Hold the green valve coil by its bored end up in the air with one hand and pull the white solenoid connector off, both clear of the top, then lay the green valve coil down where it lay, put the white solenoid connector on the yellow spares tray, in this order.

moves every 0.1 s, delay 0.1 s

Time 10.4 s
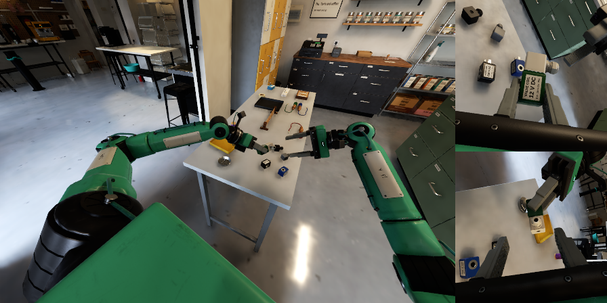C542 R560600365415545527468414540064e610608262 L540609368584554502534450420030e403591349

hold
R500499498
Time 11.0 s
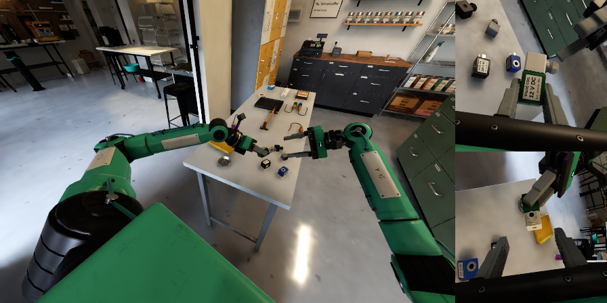C542 R559601365415545528468414540064e610608262 L540609366584554501533450420030e402591348

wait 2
R501499498
hold
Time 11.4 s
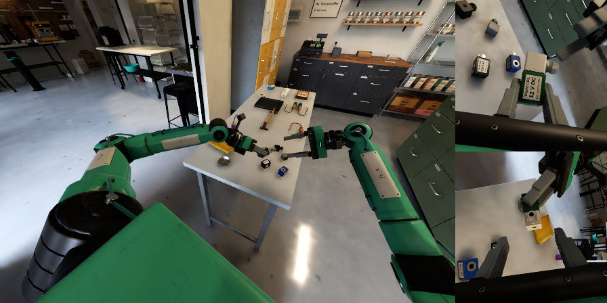C542 R559601365415545528468414540064e610608262 L540609366584554501533450420030e402591348

hold
hold
R496500500
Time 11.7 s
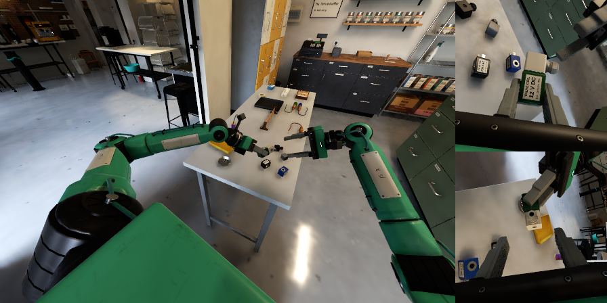C542 R560601365415545528468414540064e610608262 L540609366584554501533450420030e402591348

R491502501500500499500
R484505504
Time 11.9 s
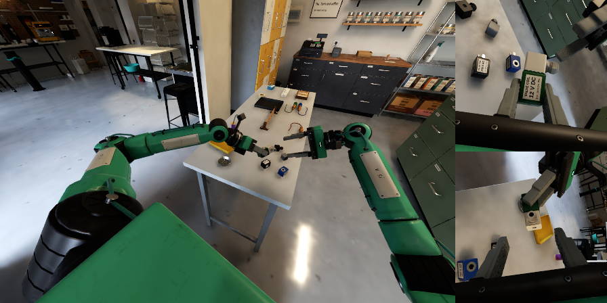C542 R558601365415545528467414540064e609608262 L540609366584554501533450420030e402591348

R479507506500500499497
R476509506
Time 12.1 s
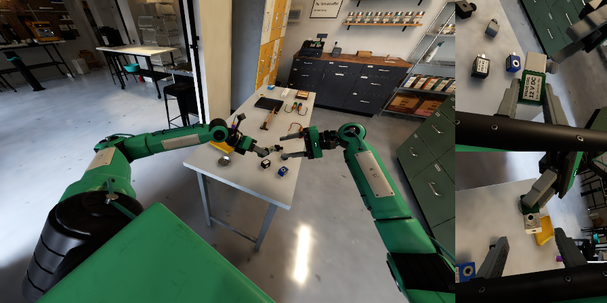C542 R555602367416546528467415540064e608608263 L540609366584554501533450420030e402591348

R477509505500500500494
R482508504
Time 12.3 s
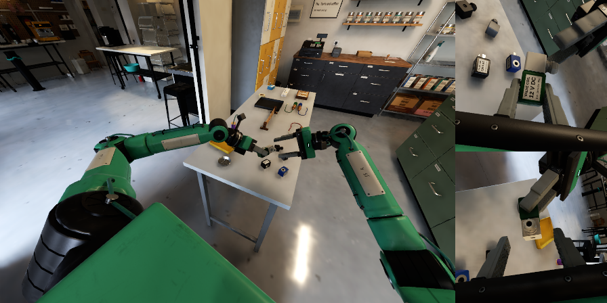C542 R550605368416546527466415540055e606609265 L540609366584554501533450420030e402591348

R486506503500500500493
R491504502
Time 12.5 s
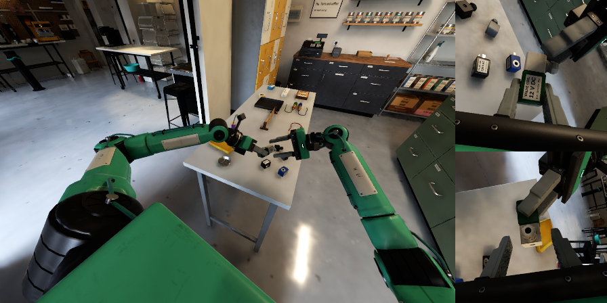C542 R546606369416546527466415540048e603610266 L540609366584554501533450420030e402591348

R494502500
hold
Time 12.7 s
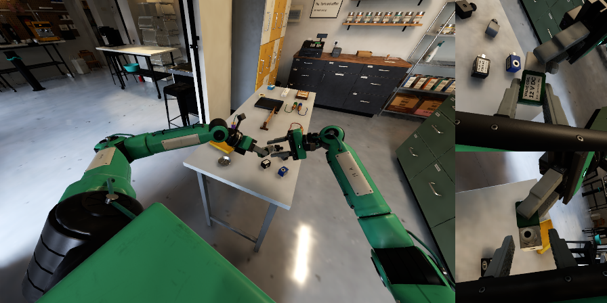C542 R545607370416546527466415540048e602610267 L540609366584554501533450420030e402591348

hold
hold
R500499499500500500460
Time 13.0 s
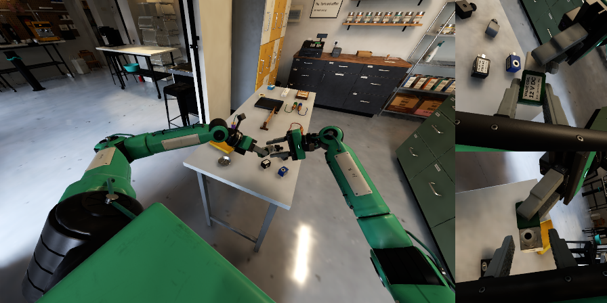C542 R544608370416546527466415540048e602610267 L540609366584554501533450420030e402591348

R500499499500500500460
R500498499500500500460
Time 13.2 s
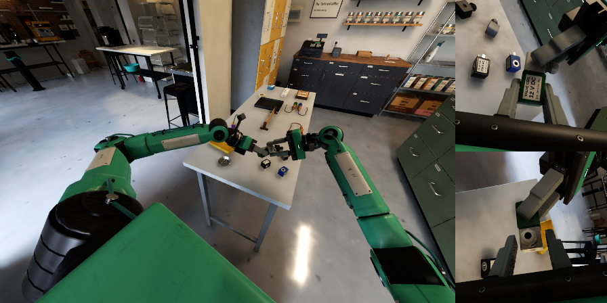C542 R544608370416546527466415541029e602610267 L540609366584554501533450420030e402591348

hold
hold
hold
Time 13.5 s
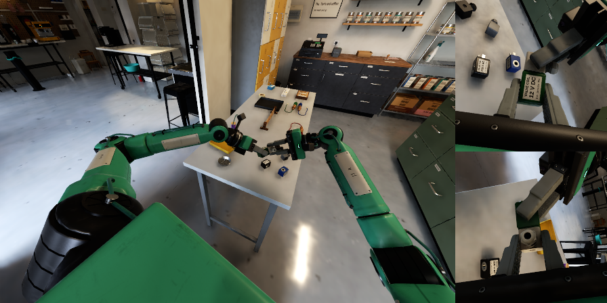C542 R544608370416546527466415541027e602610267 L540609366584553501533449420030e402591348

R503499499
R505498500
R508498502
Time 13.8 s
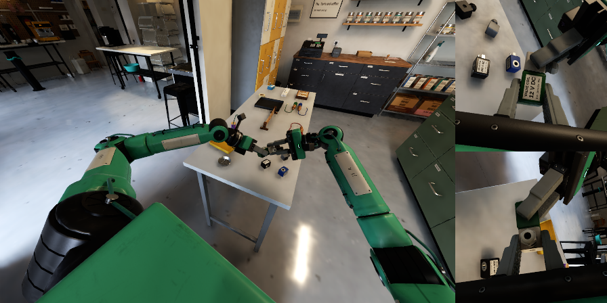C542 R544608370416546527466415541027e602610267 L540609366585553501533450420030e402591348

R511497503
R514497505501501500500
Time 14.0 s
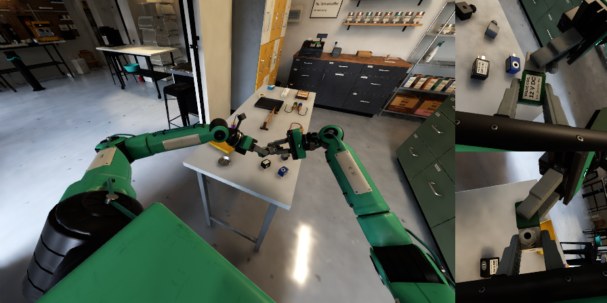C542 R545607371415546526466415540027e602609267 L540609366585553502533450420030e403592349

R517497506
R518496506
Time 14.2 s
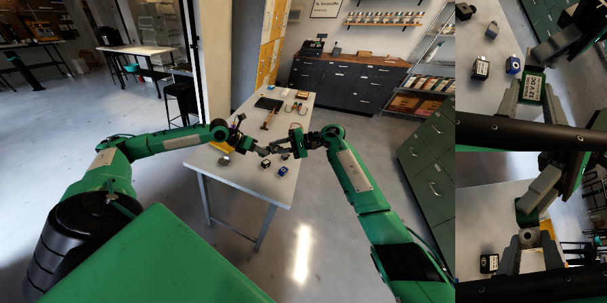C542 R548607372415546527466415540027e602608268 L540609366585553501533450420030e403592349

R514496505
R512497504
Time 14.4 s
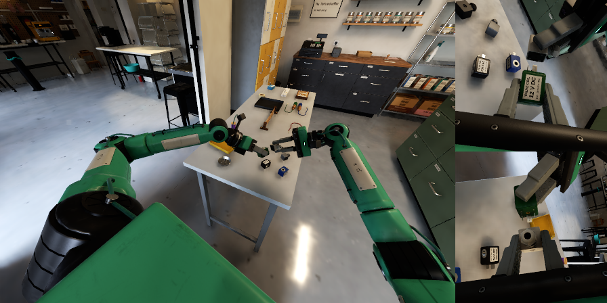C542 R551606374415546527467415540027e603607268 L540609366584554501533450420030e402591348

R508498503
R505498501
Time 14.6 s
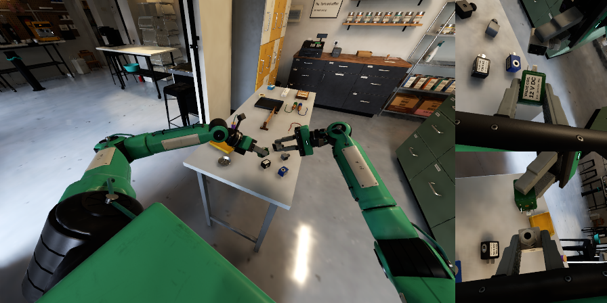C542 R553606375415546527466415540027e603605269 L540609366584554501533450420030e402591348

hold
hold
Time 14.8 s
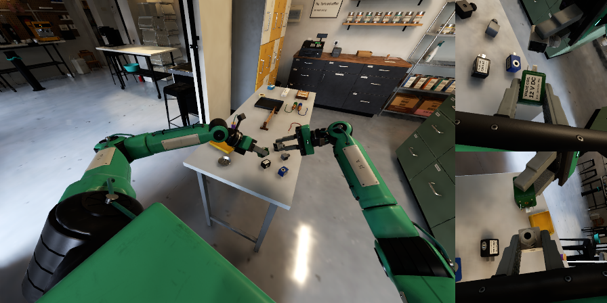C542 R554606375416546527466415540027e603604270 L540609366584554501533450420030e402591348

hold
R499499498497502501500 L501499506
R498499497493504502500 L501499516500499501500
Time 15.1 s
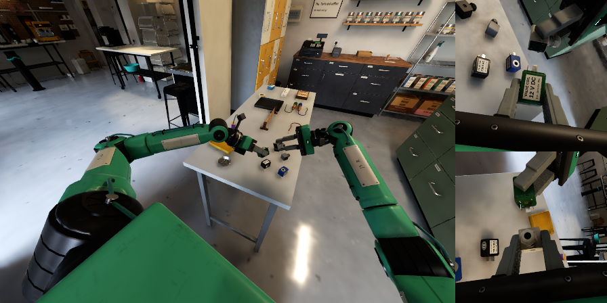C542 R554606375416546527466415540027e603604270 L540609366584554501533450420030e402591348

R498499497490506503500e496503501 L501500531501494503500
R499499497488507504500 L501502542502490505500
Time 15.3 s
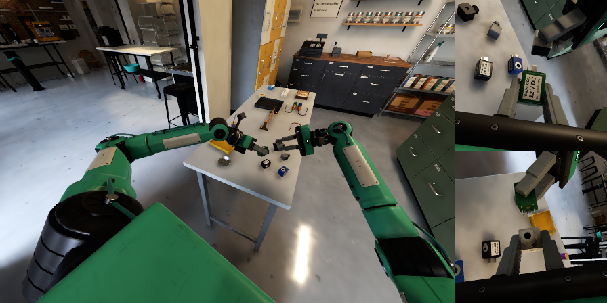C542 R554606375416546527469416545027e603604270 L540610369584554501534450420030e403592349

R499499498486507505500 L501504545503486507500
R499499498486507505500 L501505542504483509500
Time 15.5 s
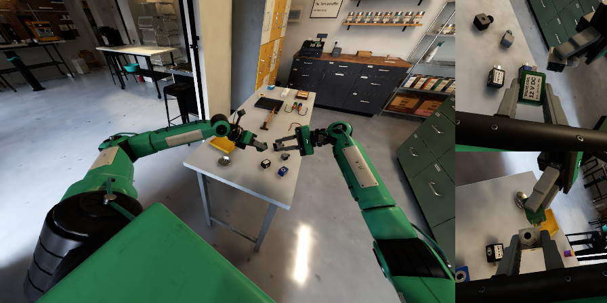C542 R553606375416546528474420554027e602605269 L540610378582557508541452422030e406592350

R498499497486507505500 L500507539504482509500
R498499497486508505500 L499508537504482509500
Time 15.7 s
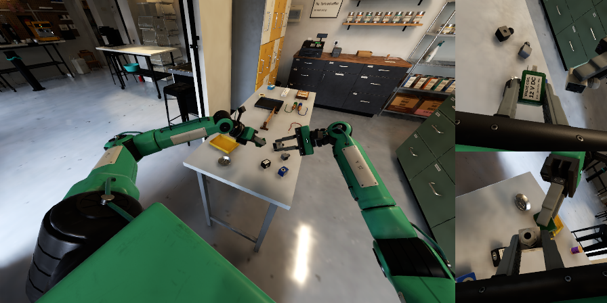C542 R553606375415546527479425563027e602605269 L540612387577561518552457426030e409592352

R499499497486508505500 L498509535503482509500
R499499497486508504500 L498511533503482509500
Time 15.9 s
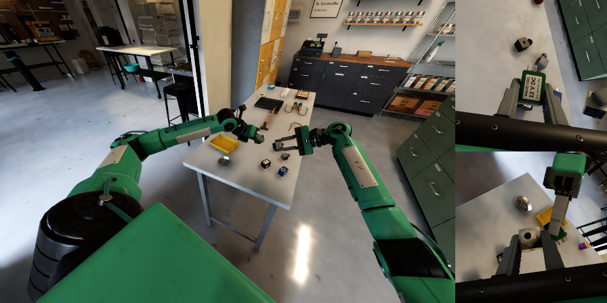C542 R553606374415546527486431571027e602605269 L540614395570565529563462433030e413593354

R499499497486507504500 L498512530504482509500
R499499498486507505500 L498514527504482510500
